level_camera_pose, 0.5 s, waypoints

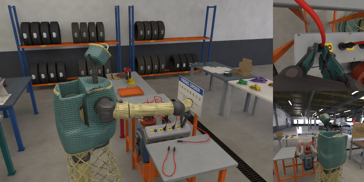R 463 1049 1767, -17 99 1, -99 -17 3, 15. Base. Camera 1128, 0 37 93, 100 1 0
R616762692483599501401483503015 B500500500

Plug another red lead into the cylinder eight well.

R616766693478598502403478514000
